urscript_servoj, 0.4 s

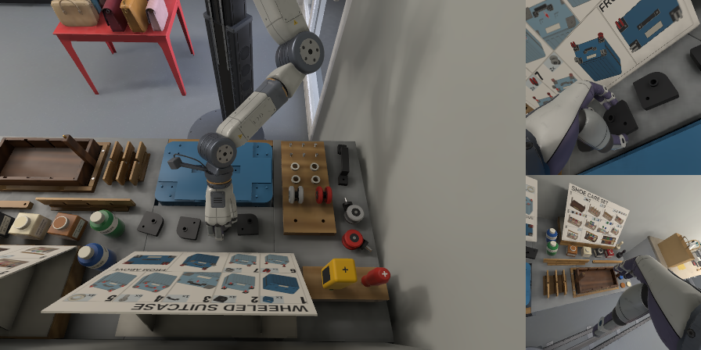R joints 114 10 -87 110 -102 95 -81, 446 68 466, 0 0 -100, 100 0 0, 96, tips 15 -12 123, 21 106 124, 4 106 125, -13 107 122, -28 104 102. L joints 1 45 -9 84 17 -56 53, 499 520 20, -1 0 -100, -77 -64 1, 52, tips 15 -12 124, 23 -79 125, 6 -79 125, -10 -40 59, -21 -40 53. Torso joints 820. Base. Camera 618 762 723, -38 -30 -87, -63 78 1
servoj([1.9867, 0.1786, -1.5151, 1.9150, -1.7795, 1.6595, -1.4208]) # right
rq_move(0) # right
set_thumb([0.015, -0.012, 0.123]) # right
set_index([0.021, 0.106, 0.124]) # right
set_middle([0.004, 0.106, 0.125]) # right
set_ring([-0.013, 0.107, 0.122]) # right
set_little([-0.028, 0.104, 0.102]) # right
servoj([0.0261, 0.7893, -0.1595, 1.4717, 0.2886, -0.9746, 0.9313]) # left
rq_move(116) # left
set_thumb([0.015, -0.012, 0.124]) # left
set_index([0.023, -0.079, 0.125]) # left
set_middle([0.006, -0.079, 0.125]) # left
set_ring([-0.010, -0.040, 0.059]) # left
set_little([-0.021, -0.040, 0.053]) # left
set_torso([0.820])
set_base([0.000, 0.000, 0.0000])

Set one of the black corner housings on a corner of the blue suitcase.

servoj([1.9873, 0.1774, -1.5150, 1.9175, -1.7795, 1.6606, -1.4174]) # right
servoj([-0.1545, 0.9070, -0.0513, 1.6569, 0.3689, -1.0110, 0.9740]) # left
rq_move(155) # left
set_thumb([0.016, -0.034, 0.121]) # left
set_index([0.022, -0.068, 0.124]) # left
set_middle([0.005, -0.068, 0.123]) # left
set_ring([-0.010, -0.041, 0.057]) # left
set_little([-0.021, -0.041, 0.052]) # left
set_base([0.000, 0.000, 0.0002])
